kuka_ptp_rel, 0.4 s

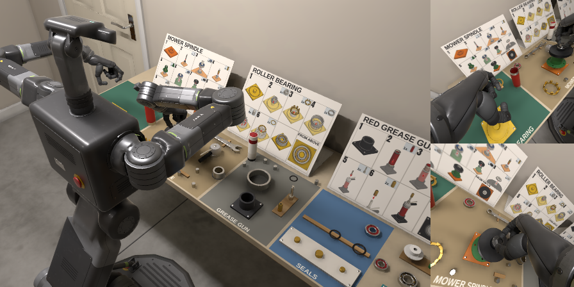R joints 92 2 -99 110 -126 97 -64, 372 83 152, 0 1 -100, 99 -12 0, 5, tips 15 33 124, 16 62 125, 7 44 64, -10 41 57, -22 41 52. L joints 66 101 -72 106 124 -53 -20, 347 434 200, -11 -32 -94, -94 34 0, 18, tips 17 -24 106, 17 -70 107, 6 -43 74, -10 -41 66, -21 -39 60. Torso joints 357. Base. Camera -384 -811 1054, 56 51 -65, 67 -74 0

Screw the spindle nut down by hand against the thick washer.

R: PTP_REL {A1 -1.01, A2 -11.61, A3 0.67, A4 -20.43, A5 18.38, A6 16.07, A7 34.34}
R: GRIP(0.0)
R: SET_middle({middle_x 0.1, middle_y 1.0, middle_z -0.9})
R: SET_ring({ring_x -0.8, ring_y 1.5, ring_z -2.1})
L: PTP_REL {A1 -0.11, A2 -0.04, A3 -0.20, A4 0.10, A5 -0.08, A6 0.31, A7 -0.04}
L: GRIP(17.3)
SET_torso({t1 1.9})
